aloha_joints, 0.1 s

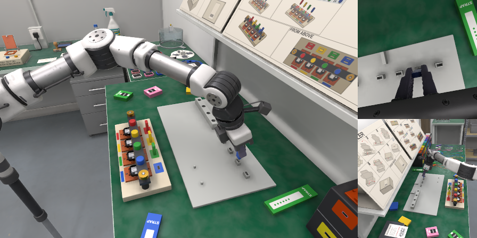R joints -19 108 102 76 87 71 -56, 894 -193 64, 35 -1 -94, -4 -100 0, 17. Torso joints 573. Base. Camera 601 -566 506, 23 77 -59, 95 -30 -2
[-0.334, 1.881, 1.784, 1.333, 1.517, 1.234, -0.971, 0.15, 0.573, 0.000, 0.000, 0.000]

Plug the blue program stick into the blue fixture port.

[-0.375, 1.921, 1.757, 1.404, 1.495, 1.255, -1.003, 0.10, 0.573, 0.000, 0.000, 0.000]
